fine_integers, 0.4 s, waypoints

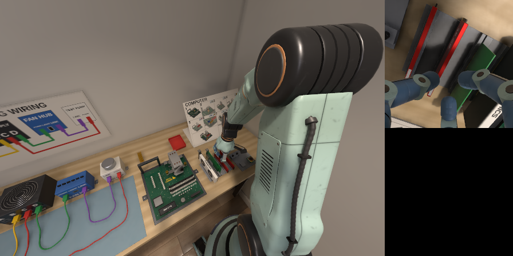R 313 -155 95, 0 1 -100, 6 100 1, 24, tips 0 -20 146, 17 10 146, -17 10 146. Base. Camera 43 172 697, 63 -33 -70, -47 -88 0
31305,-15503,9469,-1008,-31348,-206,2389,0,-1993,14626,1743,992,14641,-1730,974,14596,0,0,0

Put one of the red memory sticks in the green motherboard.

31064,-15890,4547,214,-31273,589,2353,0,-1991,14630,1673,962,14646,-1726,962,14600,13,8,1
